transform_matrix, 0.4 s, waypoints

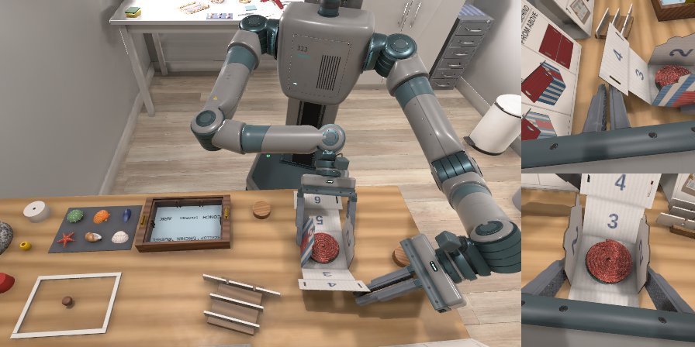R 693 133 21, 76 15 -64, 20 -98 0, 110. L 821 222 68, 32 -69 -64, -91 -42 0, 6. Base. Camera 1070 66 667, -64 -17 -75, -28 96 2
right matrix: 0.624 0.200 0.755 0.693 0.129 -0.980 0.153 0.133 0.770 0.002 -0.638 0.021; gripper: 0.110
left matrix: 0.268 -0.907 0.325 0.821 -0.583 -0.421 -0.695 0.222 0.767 -0.003 -0.642 0.068; gripper: 0.006
base: 0.000 0.000 0.000

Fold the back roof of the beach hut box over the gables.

right matrix: 0.629 0.202 0.751 0.693 0.130 -0.979 0.154 0.133 0.767 0.001 -0.642 0.018; gripper: 0.108
left matrix: 0.143 -0.974 0.176 0.792 -0.624 -0.227 -0.747 0.210 0.768 -0.003 -0.641 0.124; gripper: 0.008
